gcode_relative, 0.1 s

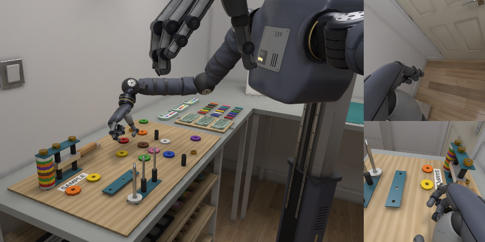R 489 -300 949, -24 41 -88, 86 50 0, 34, tips 15 13 110, 16 80 111, 6 44 74, -10 40 66, -22 39 59. L 480 414 1362, 0 0 -100, -100 0 0, 96, tips 15 12 123, 21 -106 124, 4 -106 125, -13 -107 122, -28 -104 102. Camera 623 767 1423, -29 -89 -35, -96 29 4

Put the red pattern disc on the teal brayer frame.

T1 G91 G1 X-0.9 Y-22.5 Z-8.4 A0.2 B-0.1 C-3.3 S34.3
